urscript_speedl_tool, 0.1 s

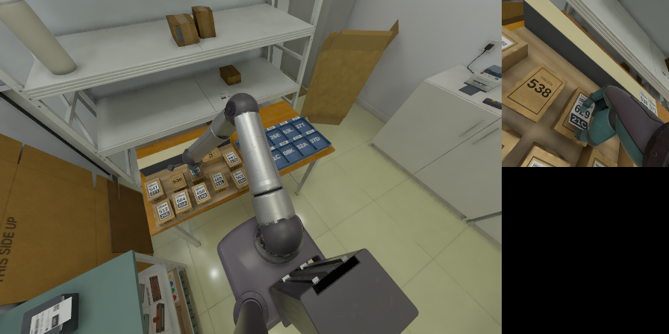R -311 797 506, 7 99 -12, -49 14 86, 22, tips 13 16 125, 21 63 125, 7 43 74, -9 41 66, -22 39 59. Base. Camera 1620, 0 83 56, 100 0 0

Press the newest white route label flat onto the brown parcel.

speedl(in_tool([0.000, 0.000, 0.000, 0.00, 0.00, 0.00]), a=5)
rq_move(149)
set_thumb([0.000, 0.000, 0.000])
set_index([0.000, 0.000, 0.000])
set_middle([0.000, 0.000, 0.000])
set_ring([0.000, 0.000, 0.000])
set_little([0.000, 0.000, 0.000])
set_base([0.000, 0.000, 0.00])
